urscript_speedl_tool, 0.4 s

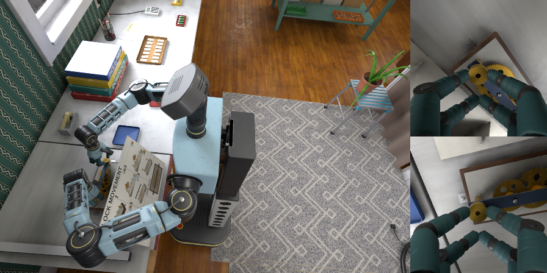R -438 1069 510, 0 100 0, -27 0 -96, 19, tips 18 -18 130, 19 17 130, -19 7 127, -19 -6 127. L -424 1070 316, 0 100 0, -72 0 70, 19, tips 19 17 131, 19 -18 131, -19 -5 127, -19 7 127. Base. Camera 1166, 6 85 53, 100 -7 0

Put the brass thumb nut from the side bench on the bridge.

speedl(in_tool([0.012, 0.031, 0.003, 0.00, 0.03, -1.83]), a=5) # right
rq_move(196) # right
set_thumb([0.000, -0.016, 0.003]) # right
set_index([0.000, 0.020, 0.004]) # right
set_middle([0.000, 0.011, 0.003]) # right
set_ring([0.000, -0.015, 0.002]) # right
speedl(in_tool([0.011, 0.030, 0.000, 0.01, 0.00, -1.83]), a=5) # left
rq_move(190) # left
set_thumb([0.000, 0.019, 0.003]) # left
set_index([-0.001, -0.028, 0.005]) # left
set_middle([0.000, -0.019, 0.003]) # left
set_ring([0.000, 0.017, 0.003]) # left
set_base([0.000, 0.000, 0.000])
